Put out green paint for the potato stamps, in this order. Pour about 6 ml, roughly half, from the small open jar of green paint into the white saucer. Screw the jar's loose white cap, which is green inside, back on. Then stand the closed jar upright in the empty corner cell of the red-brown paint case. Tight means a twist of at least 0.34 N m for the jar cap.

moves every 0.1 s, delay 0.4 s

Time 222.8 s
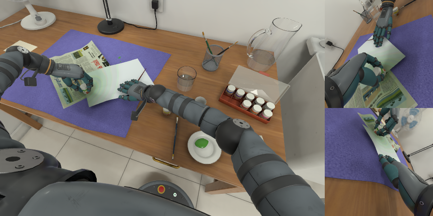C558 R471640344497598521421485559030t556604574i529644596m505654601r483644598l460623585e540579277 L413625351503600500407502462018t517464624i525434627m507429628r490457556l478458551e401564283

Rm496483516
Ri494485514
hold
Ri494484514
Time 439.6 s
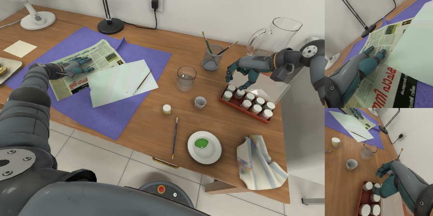C558 R568604341494600502438494578037t515521624i524572625m506572625r490540566l479539559e594567257 L397640381507598517485517403050t569414587i534354593m507344599r477352593l451376582e418575296

L510499501501482499500
L510499501500482499500m500499499
L509499501500482500500
L509498502501481500500
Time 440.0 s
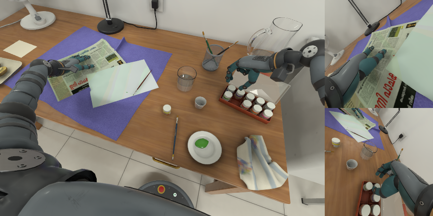C558 R568604340494600502438494578037t515521624i524572625m506572625r490540566l479539559e594567257 L399636381504599515496515401049t569413587i534354593m507345600r477352593l451376582e410577287

L508499502500481500500
L508499502500481500500
L508498502501482500500
L508499501500482501500
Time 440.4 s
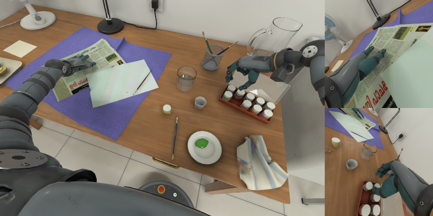C558 R568604340494600502438494578037t515521624i524572625m506572625r490540566l479539559e594567257 L403637382499599516523516404049t569412586i534354593m506343598r477352593l451376582e409577285

L508500501500483501500
L507501501500485500500
L505502501500488500500
L504503500500492500500
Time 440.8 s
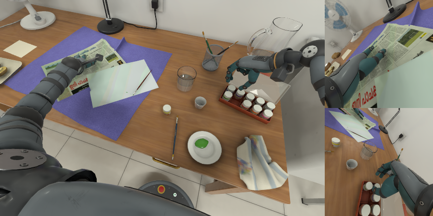C558 R568604340494600502438494578037t515521624i524572625m506572625r490540566l479539559e594567257 L406636383495599516549516414049t569412586i534354593m506343598r477352593l451376582e414582287

L503505499500495500500
L502506498
L501506499
L500506498
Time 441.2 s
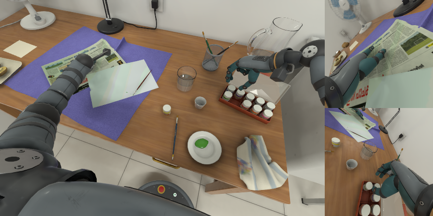C558 R568604340494600502438494578037t515521624i524572625m506572625r490540566l479539559e594567257 L409637384491599514568516428049t569412586i534354593m506343598r477352593l451376582e421584292

L501504498
hold
L500502498499500500500t500501501
L501502497499501500500r500500501
